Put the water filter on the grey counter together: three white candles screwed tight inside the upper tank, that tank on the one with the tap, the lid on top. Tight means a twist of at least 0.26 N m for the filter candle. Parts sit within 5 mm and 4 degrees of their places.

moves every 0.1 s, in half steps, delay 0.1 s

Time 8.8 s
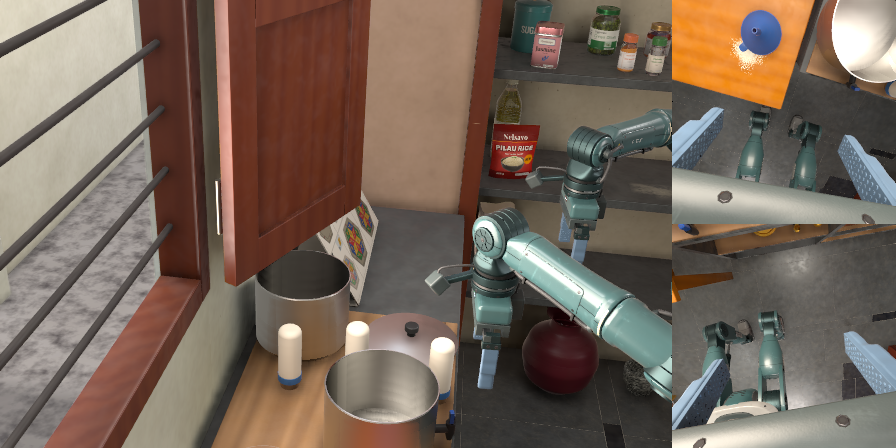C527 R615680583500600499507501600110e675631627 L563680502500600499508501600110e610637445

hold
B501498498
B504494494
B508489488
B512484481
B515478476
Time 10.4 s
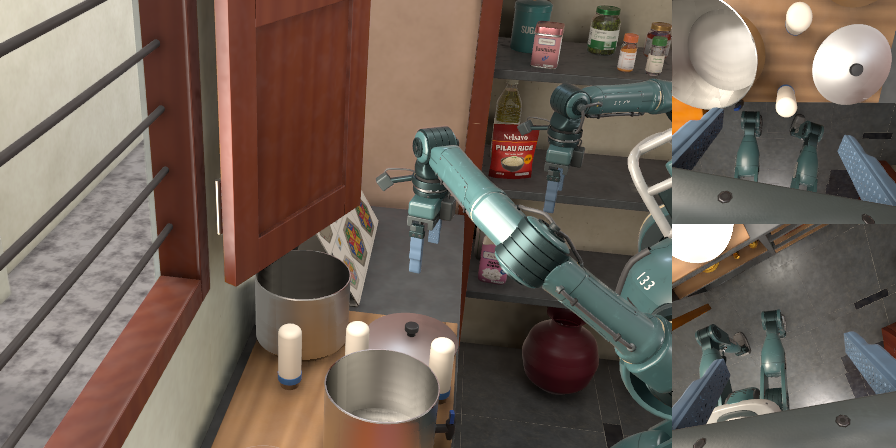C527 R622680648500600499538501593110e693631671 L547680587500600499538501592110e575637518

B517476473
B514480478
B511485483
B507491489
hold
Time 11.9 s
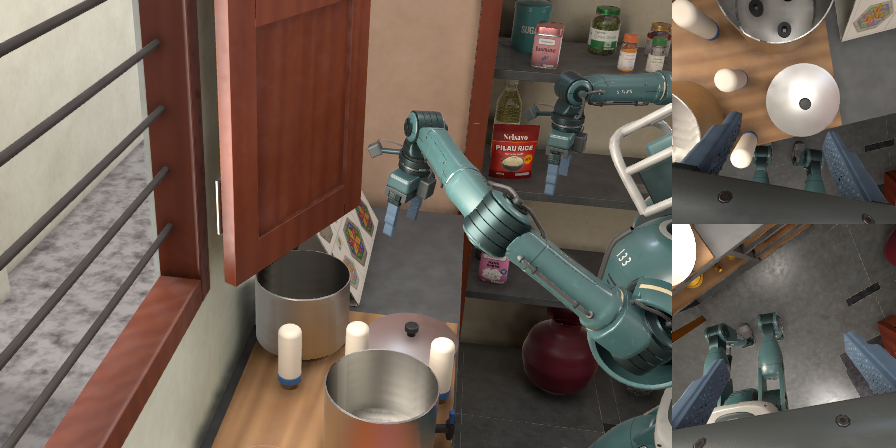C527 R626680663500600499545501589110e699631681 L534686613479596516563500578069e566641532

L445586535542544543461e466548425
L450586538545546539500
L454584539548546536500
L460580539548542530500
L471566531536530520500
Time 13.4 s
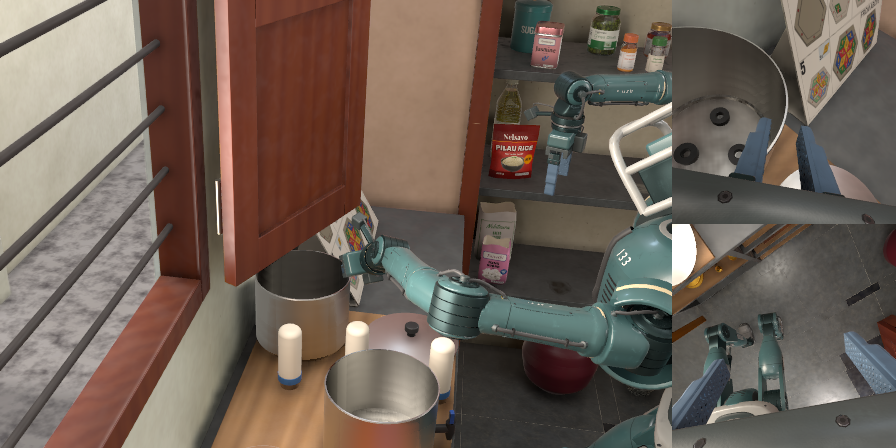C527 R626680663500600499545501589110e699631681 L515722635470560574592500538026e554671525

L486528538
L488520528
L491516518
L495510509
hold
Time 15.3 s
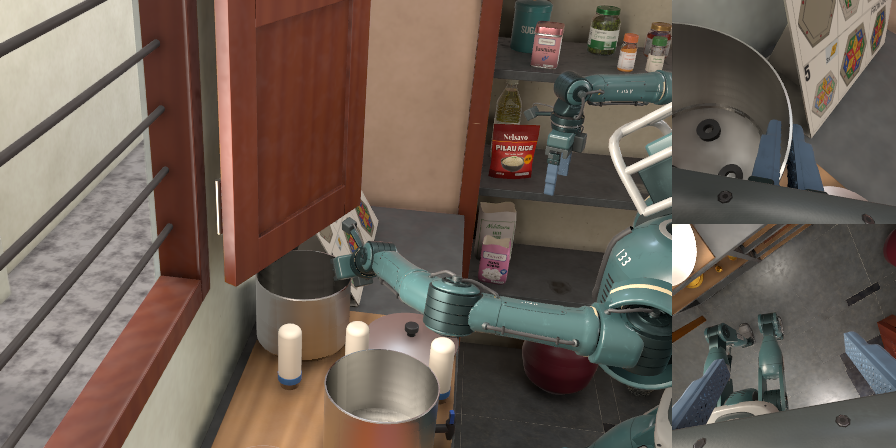C527 R626680663500600499545501589110e699631681 L512727642470560574592499538007e554676533

L502500501
hold
hold
L504492499
L508482500
L523468498e503470490
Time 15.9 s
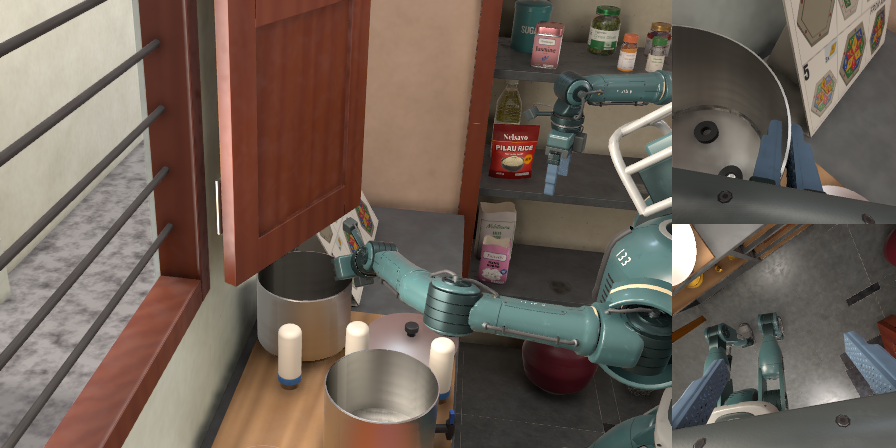C527 R626680663500600499545501589110e699631681 L513727642470561574592499538007e554676532

L540454496e505454483
L558446493e507444483
L570448492
L578454494
L580458495
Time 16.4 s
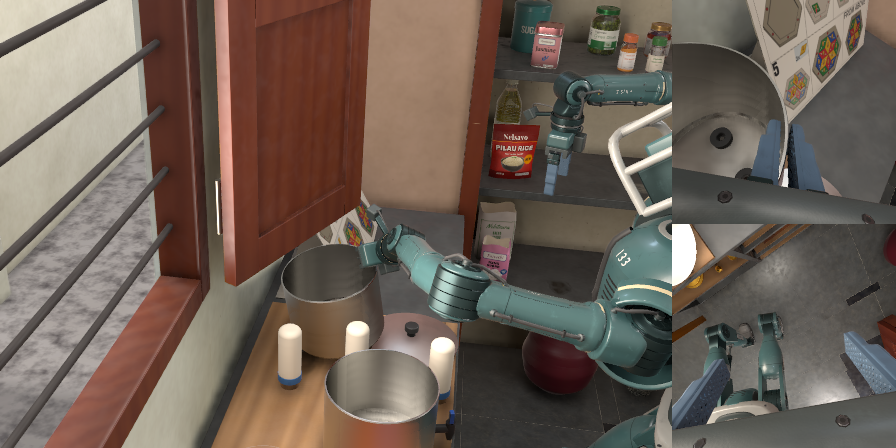C527 R626680663500600499545501589110e699631681 L529717640471561573592497539010e556664527

L581460499
L581462501
L583462506
L582464510
L582468518
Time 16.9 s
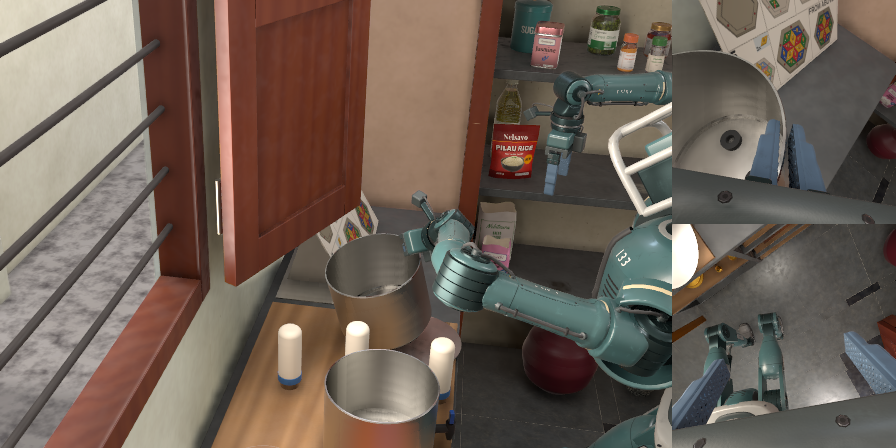C527 R626680663500600499545501589110e699631681 L552708641471561573592497539010e557658528

L581474524
L578478533
L573484543
L569492552500508506500
L564500561501514504500
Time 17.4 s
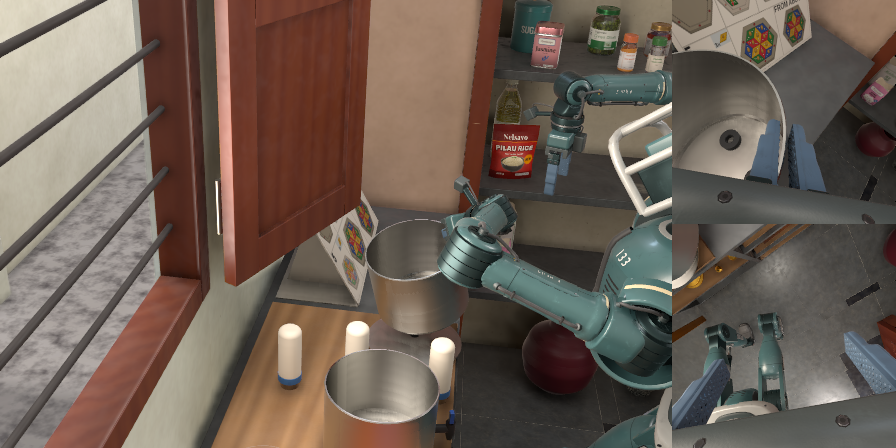C527 R626680663500600499545501589110e699631681 L573705651472561574593498537010e561655542

L556508569501522502500
L547516573499528502500
L534524573499530504500e519516559
L522530572498528506500e523518560
L508536570498524508500e525524561
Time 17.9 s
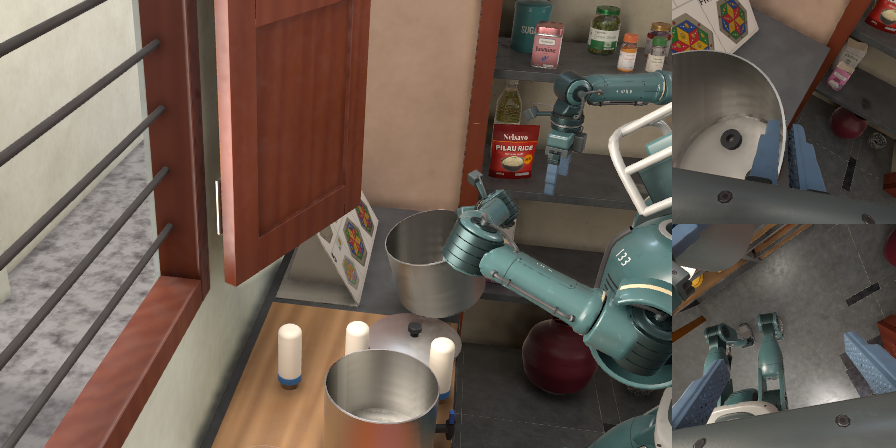C527 R626680664500600499545500589110e699631681 L584711672493560579599496512010e565661558

L501540565498518508500e526530559
L495538550e524528550
L493534535e521524539
L490528520e512520524
L491518510e504514509
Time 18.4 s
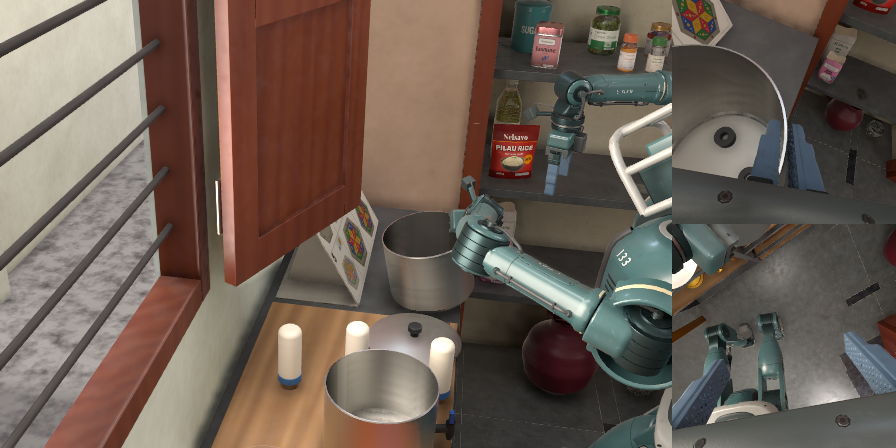C527 R627680663500600499545501589110e699631681 L584722685498561579600498504009e570670570

L494508500e501506504
L498502499e502496501
hold
L498496499503502505500
hold
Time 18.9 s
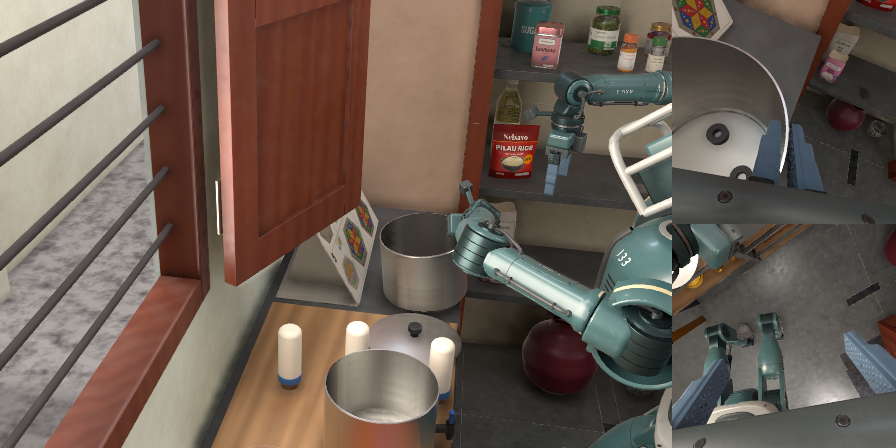C527 R626680663500600499545501589110e699631681 L584724686498561579600498504008e570671570

hold
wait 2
L502492501
L502490501
hold
hold
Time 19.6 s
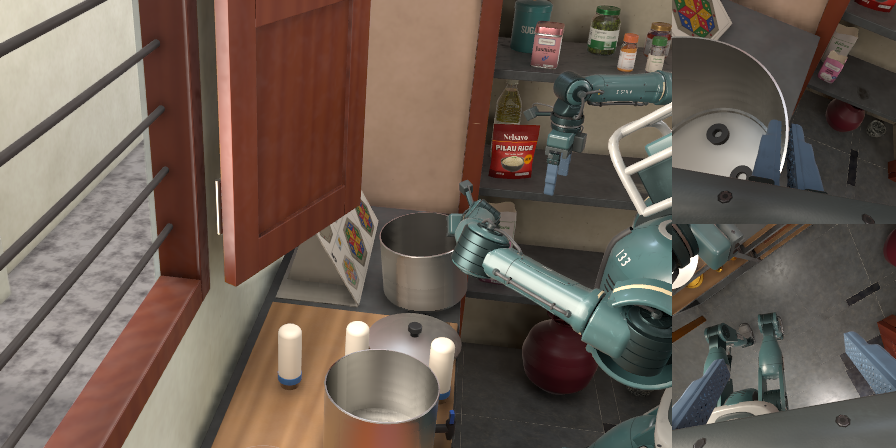C527 R626680664500600499545501589110e699631681 L584724686498561579600498504008e570670570

L498494499
hold
L498500499
L498510499
L499518498500502506500
L499518498501500504500
L498514499
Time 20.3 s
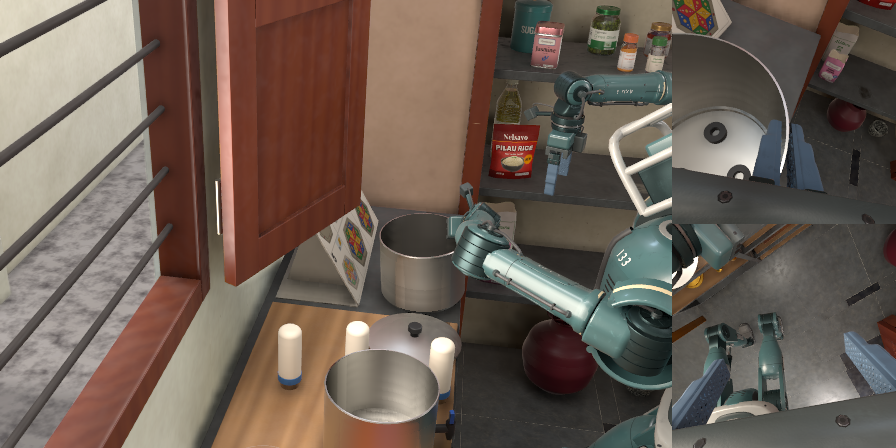C527 R626680663500600499545501589110e699631681 L584726686498561580600500503008e570672571

L498514499
L498510499
hold
hold
hold
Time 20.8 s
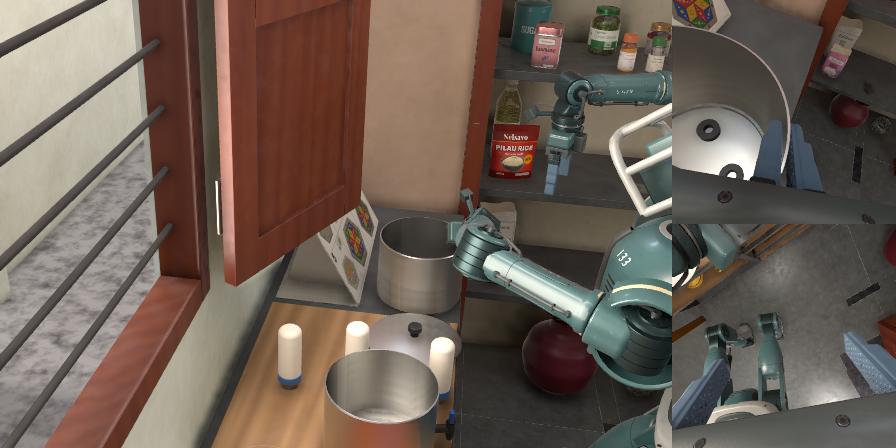C527 R626680663500600499545501589110e699631681 L584730685498562578600500503007e571673572

L501496498501500502500
hold
hold
hold
L501496498501500502500
hold
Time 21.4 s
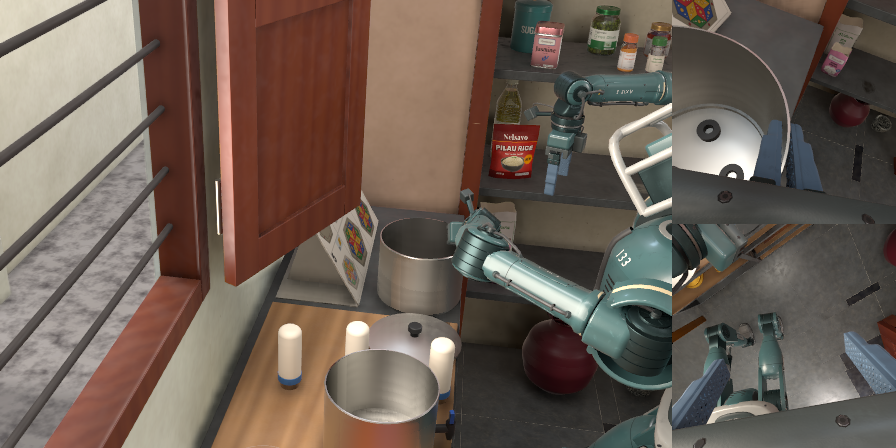C527 R626680663500600499545501589110e699631681 L584730685498562578600500503007e571673571

hold
hold
L499496502501500502524
L497500503502500501500
L495504505504500499500
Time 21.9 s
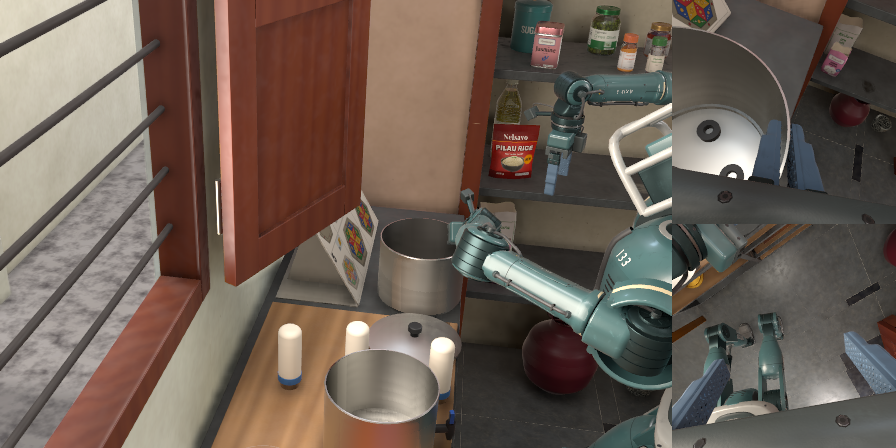C527 R626680663500600499545501589110e699631681 L584729685498562579600500503017e571673571

hold
hold
hold
hold
L498494499
L498482499
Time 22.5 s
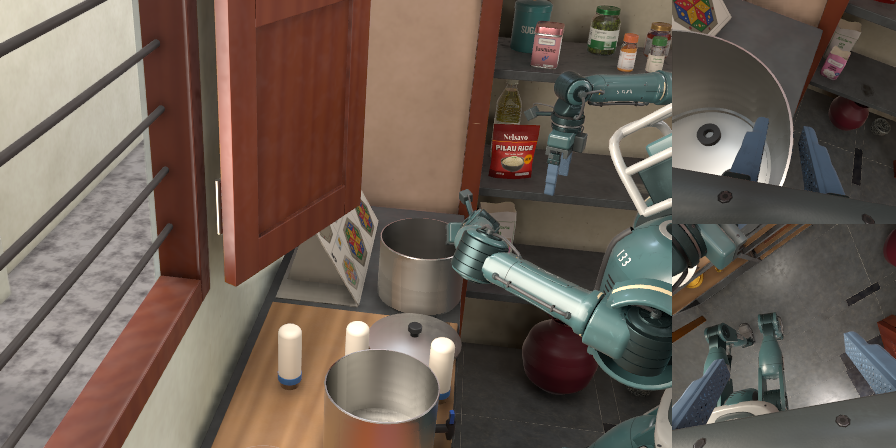C527 R626680663500600499545501589110e699631681 L584730686498561580600500503031e570673571

L498466499
L500452500
L502448499
L502452499
L500468500
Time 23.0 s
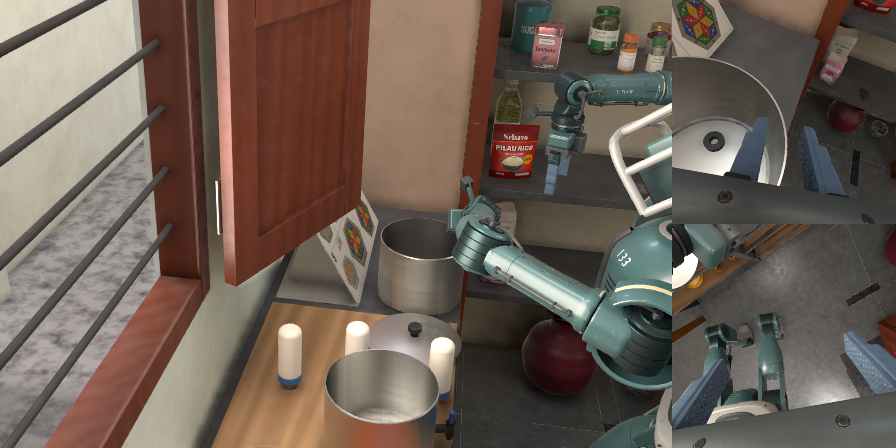C527 R626680663500600499545501589110e699631681 L584718685498560580600500503031e570667569

hold
hold
L500500500
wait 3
L498502499
hold
hold
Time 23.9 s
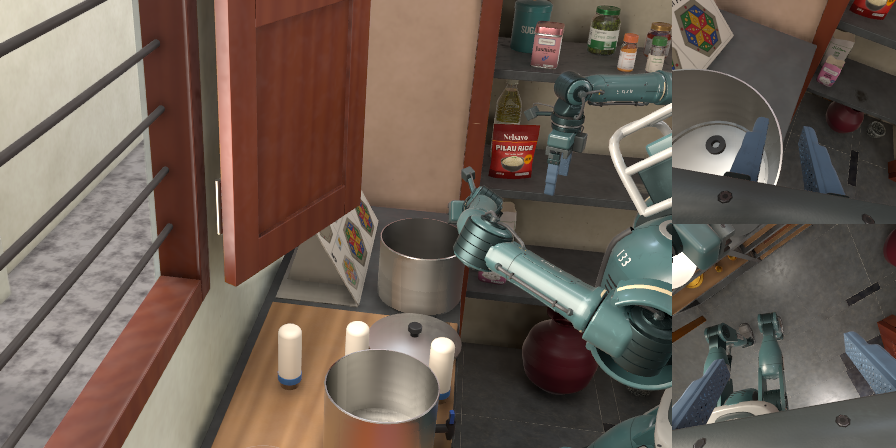C527 R626680663500600499545501589110e699631681 L583716685498561580600500503031e570666569

hold
B500499500
B502495502
B504490503
B505485505
B506481506
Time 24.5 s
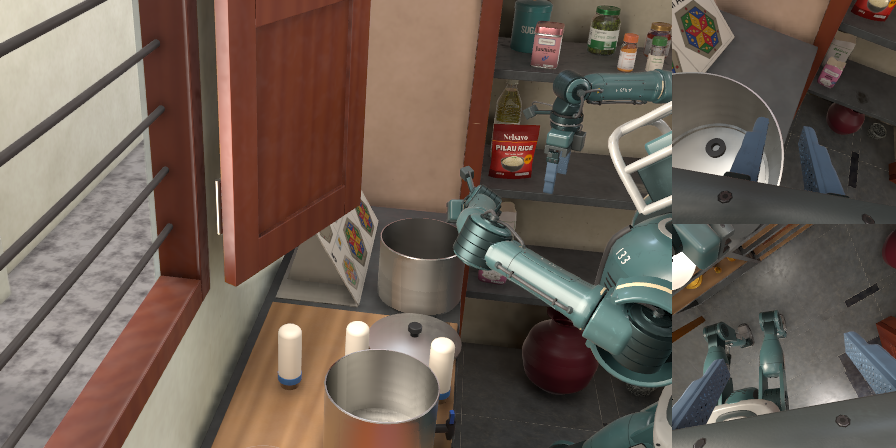C527 R626680667500600499544500590110e699631685 L583716689497561580600500504031e571666572

B508477508
B510473509
B510469510
B511467510
B512466511
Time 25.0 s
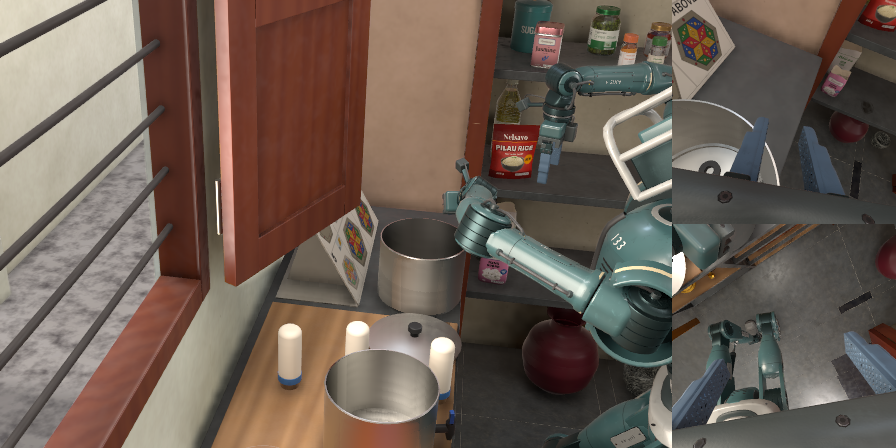C527 R625680682500600499541501591110e697631702 L581716702494561579600500507031e573666585

B513465511
B513464512
B512463512
B512464511
B512466511
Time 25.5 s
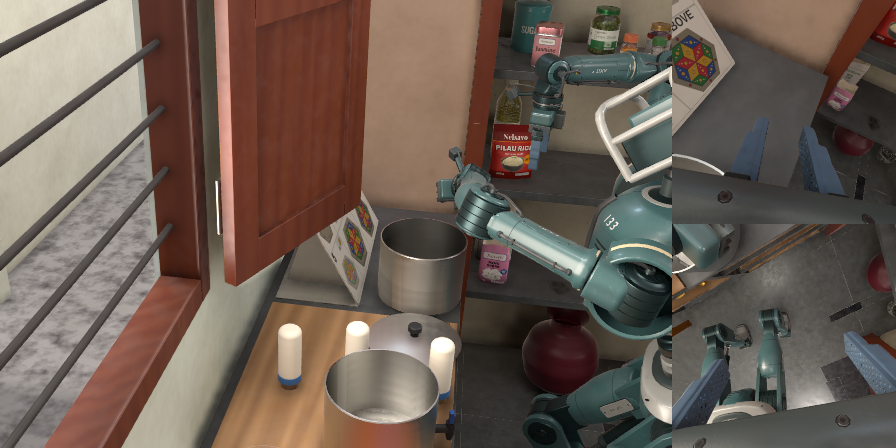C527 R623680701500600499537501593110e693631725 L578716719491561579599500512031e575666602

B511468510
B510471510
B509474509
L500500500 B508477507
B506481505
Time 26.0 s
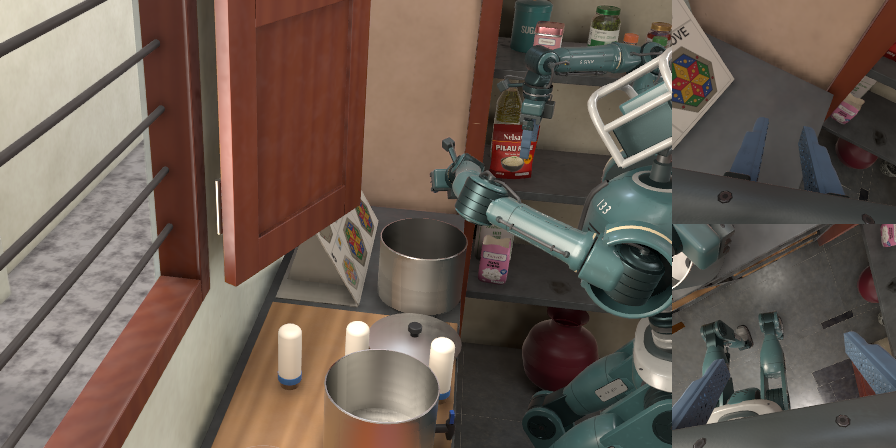C527 R620680715500600499534501594110e690631742 L574716732488561579599500515031e576666615

B505486504
B503491503
hold
hold
hold
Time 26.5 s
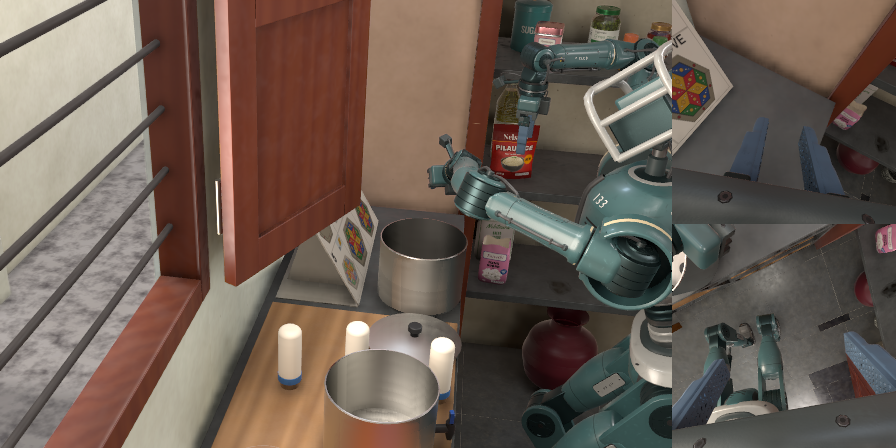C527 R619680719500600499533501594110e689631746 L574716736487561579599500516031e576666619

hold
hold
L490500477500498500529
L479500449498494499500
L466500425492482498500
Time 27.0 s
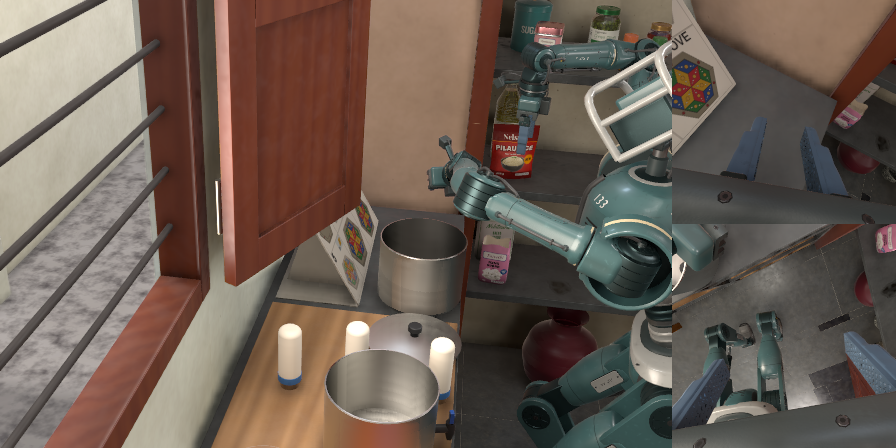C527 R619680719500600499533501594110e689631746 L571716730486561578598500518043e574665614

L460502410486470496500
L454502401483460495500
L453502396481454493500
L453502396482452489500
L456504395483450487500
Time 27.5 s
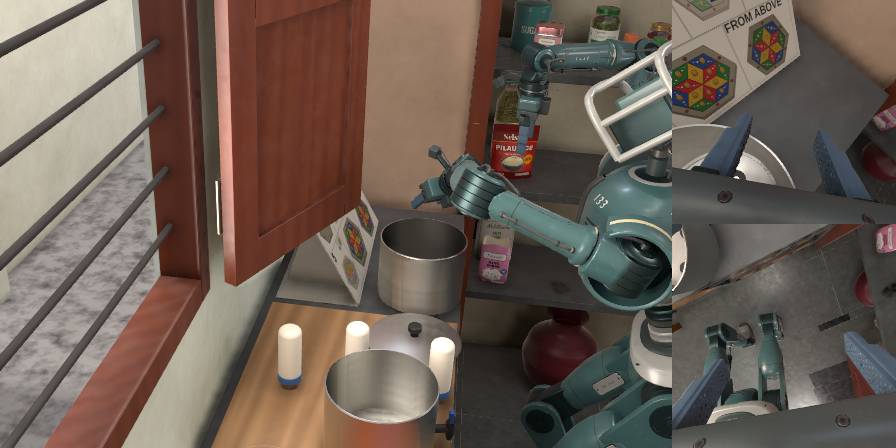C527 R619680719500600499533501594110e689631746 L559716703464573559585499553060e572656599

L458504393483450487500
L458504393483450485500e505474460
L458504393484450483500e505478460
L460504394486450482500e501484457
L462504394489450480500
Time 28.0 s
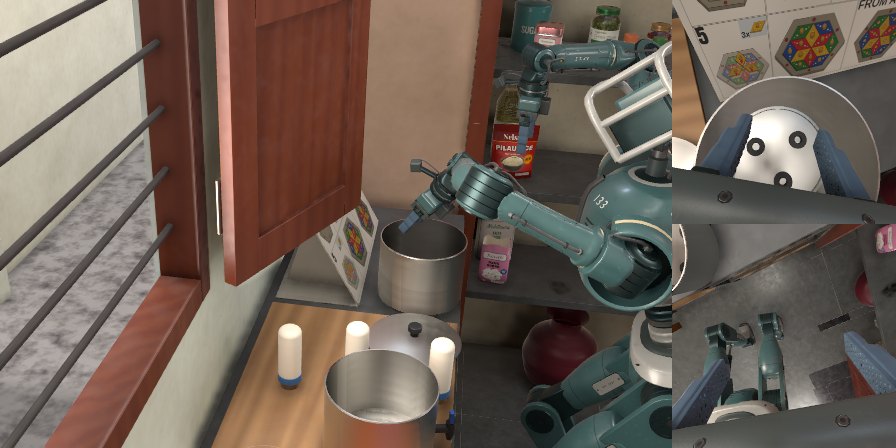C527 R619680719500600499533501594110e689631746 L548717674455585528552500586060e572650586

L464502397491450479500
L464502397491452479500
L464502397493452479500
L466502397495450480500
L465500399497450479500e505504450
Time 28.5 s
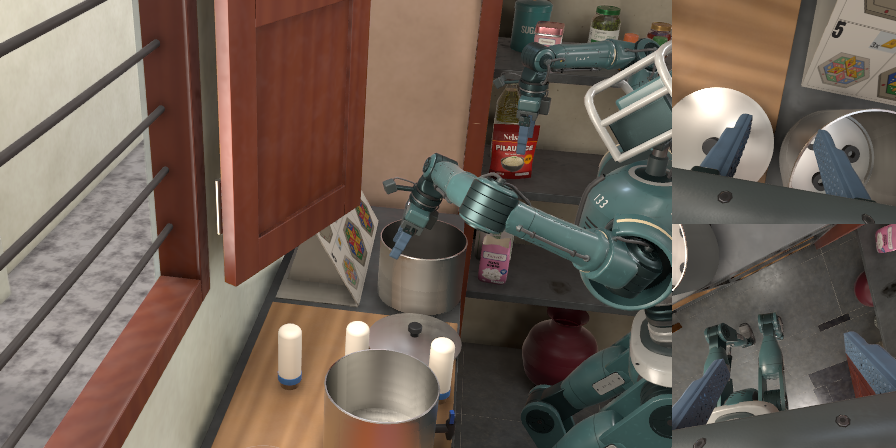C527 R619680719500600499533501594110e689631746 L538718646466594503507500600060e572651572

L466500402501452480500e508504448
L466500402503452480500e506512448
L466502402504452478500e506516448
L466502404506452479500e509514451
L466500404507452481500
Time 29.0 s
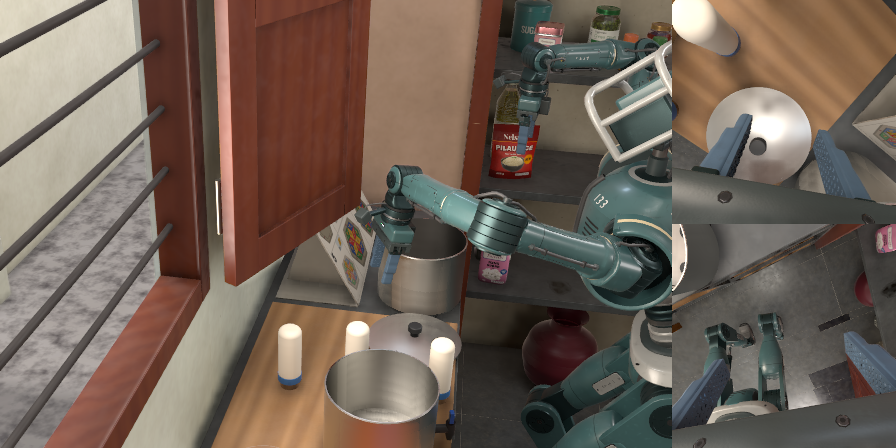C527 R619680719500600499533501594110e689631746 L528718619486599495461500592060e574654557

L467500406509452482500
L467500408508460486500
L466500412507470489500
L472500428503482495500
L479500449502492499500
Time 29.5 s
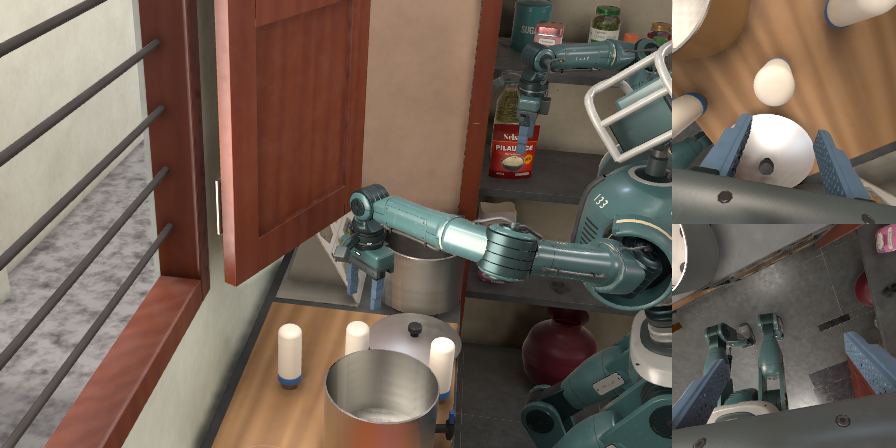C527 R619680719500600499533501594110e689631746 L519718595500600499433500574060e577659546

L489500472
hold
hold
hold
hold
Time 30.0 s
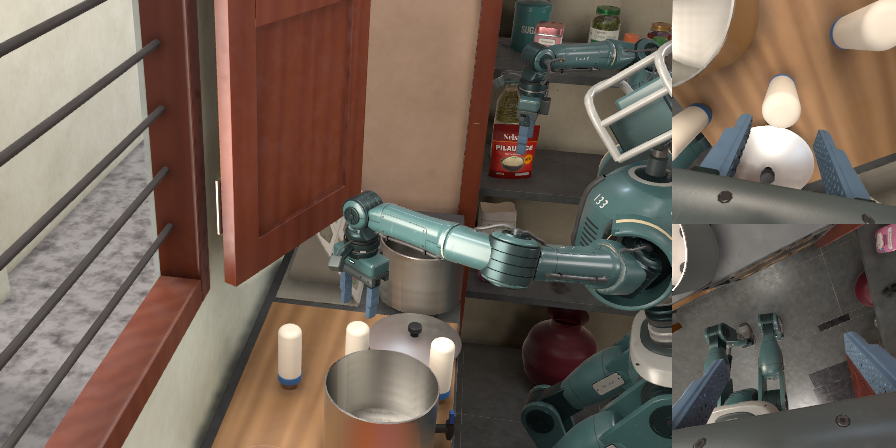C527 R619680719500600499533501594110e689631746 L518718591500600500432500573060e578660545

L501522498
L503548497
L503566497e494518498
L501566498
L500554500
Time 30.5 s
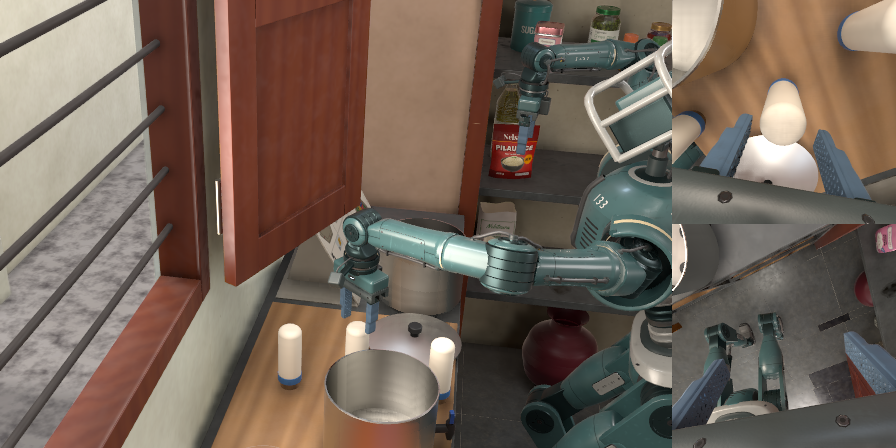C527 R619680719500600499533501594110e689631746 L518730591500600500432500574060e577664544

L500538500
L500520500498500499500
hold
hold
hold
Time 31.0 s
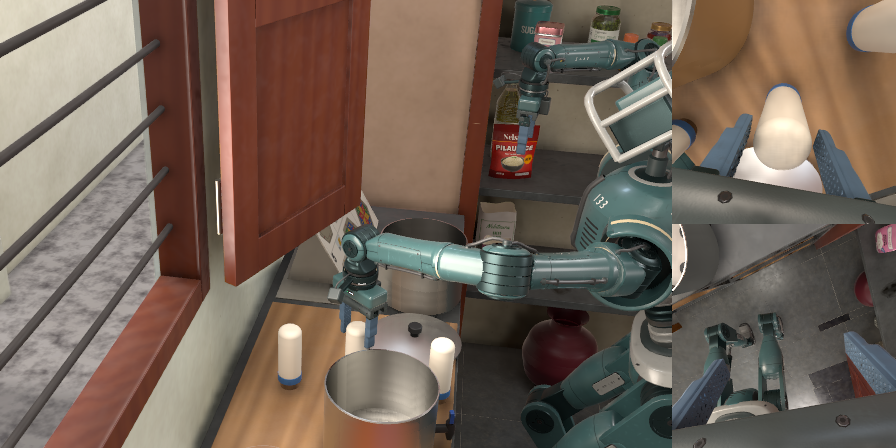C527 R619680719500600499533501594110e689631746 L518735591500600499432501574060e576666545

L500500500500500500476
L501500498
hold
hold
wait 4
L502482501
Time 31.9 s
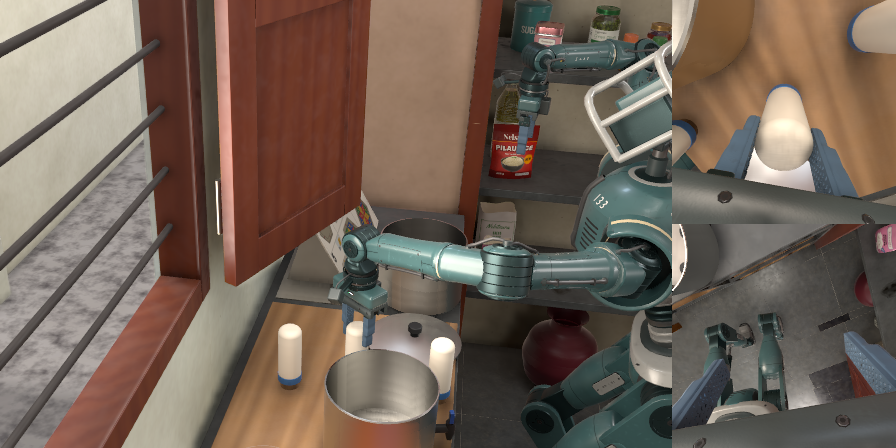C527 R619680719500600499533501594110e689631746 L518735591500600499432501574046e576666544

L507466504500498500500
L526458517502492501500
L546460531500480500500
L563460544500454500500
L577460554500428500500e513466497
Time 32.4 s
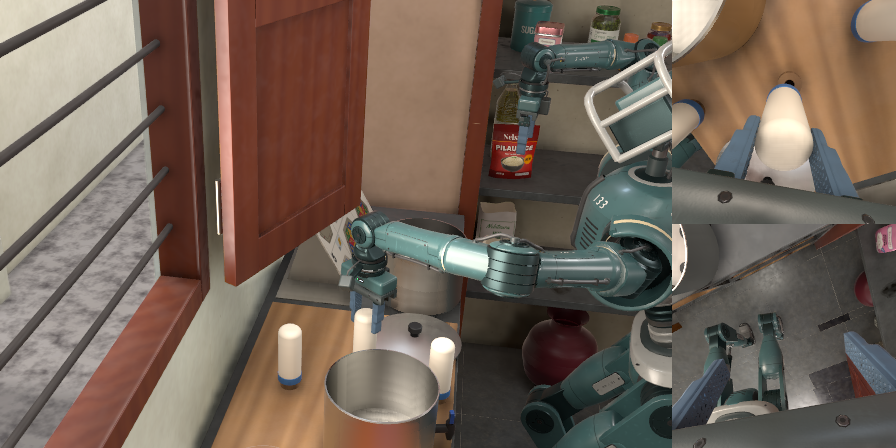C527 R619680719500600499533501594110e689631746 L526727595500600499424501565046e579661542

L579460559500414500500e514460504
L577460560501408498500e509460511
L575458560502406499500e510458517
L571454561502406501500e510454523
L565448565500406500500e509448536
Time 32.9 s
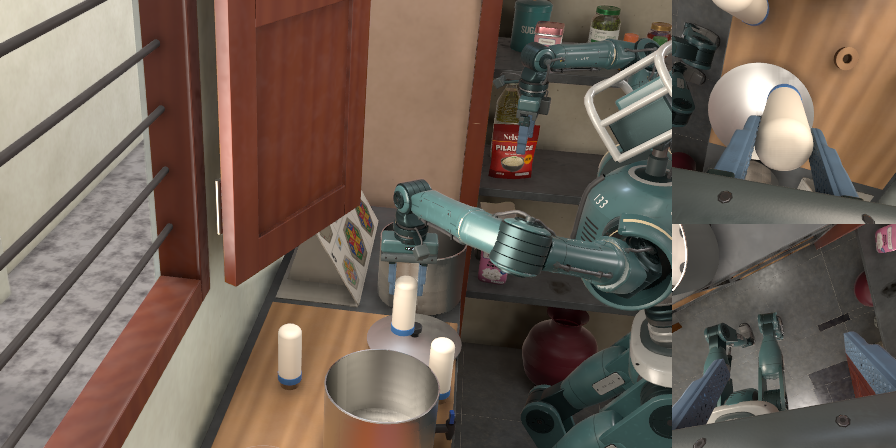C527 R619680719500600499533500594110e689631746 L547716611500600500401500487046e582649546

L556442567501406498500e508446546
L545442572501406498500e510444556
L534442580500406500500e513442568
L524446587500406500500e514446580
L515454591502406501500e513452589
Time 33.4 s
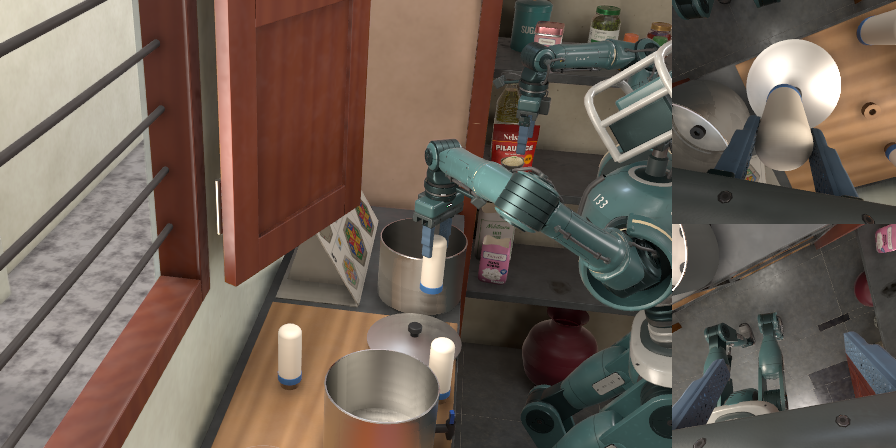C527 R619680719500600499533500594110e689631746 L560701631500600500447500415046e585634563

L505462597502406501500e515460597
L498470599500406500500e517470604
L496478600500406500500e518482610
L493484602500406500500e514496607
L489488601500406500500e505516605
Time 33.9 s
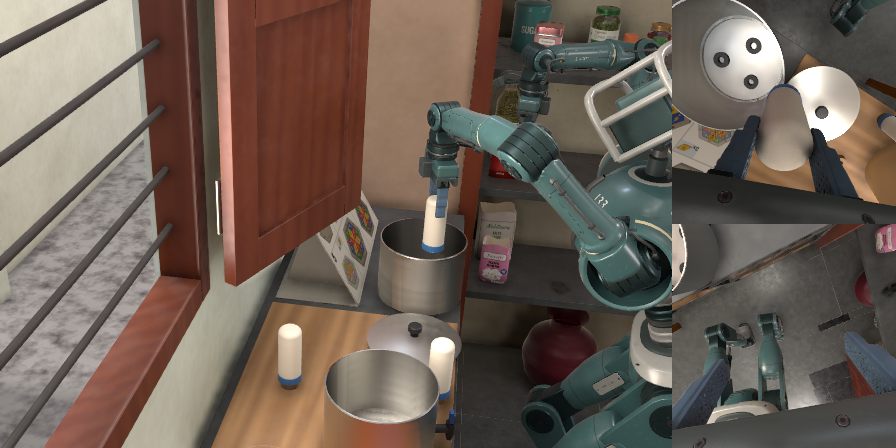C527 R619680719500600499533500594110e689631746 L560693655500600500525500403046e588627586

L489492601500410500500e507528603
L487496600500418500500e505544603
L488500596499432502500e502558600
L489508578501456502500e501558581
L492512554502480501500e501552558
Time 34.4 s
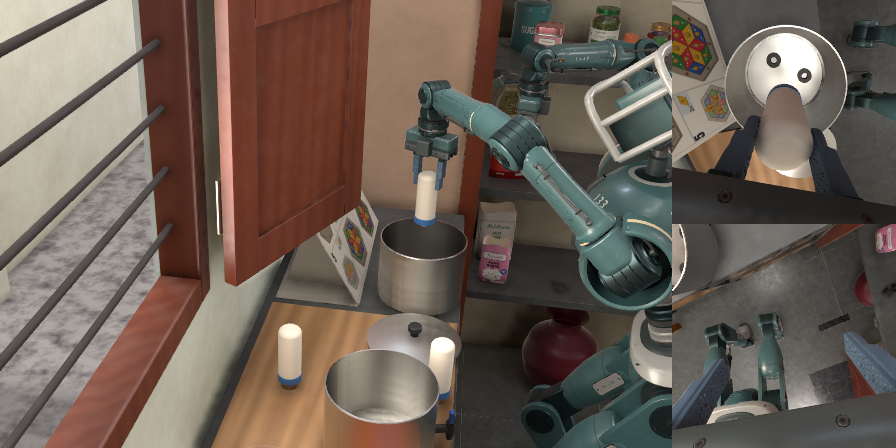C527 R619680719500600499533500594110e689631746 L557692685500600499589500454046e590640619

L493506525e500530529
L496500507e500508508
hold
hold
L500520500500494500500
